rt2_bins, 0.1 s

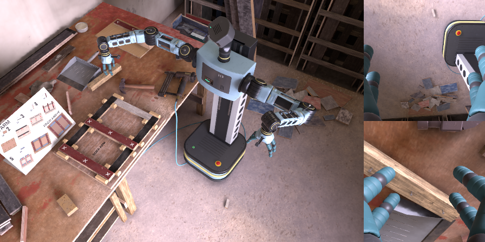R 330 -702 923, 0 0 -100, 81 59 0, 65, tips 18 -41 131, 19 40 131, -19 40 131, -19 -40 131. L 310 422 1043, 0 0 -100, 0 -100 0, 112, tips 19 66 131, 19 -66 131, -19 -66 131, -19 66 131. Base. Camera 1189 621 2382, -45 -37 -81, -62 78 -1

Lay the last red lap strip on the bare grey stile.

0 128 128 128 128 128 128 106 128 128 128 128 128 128 128 128 128 128 128 128 128 128 128 128 128 128 0 128 128 128 128 128 128 128 128 128 128 128 128 127 115 117
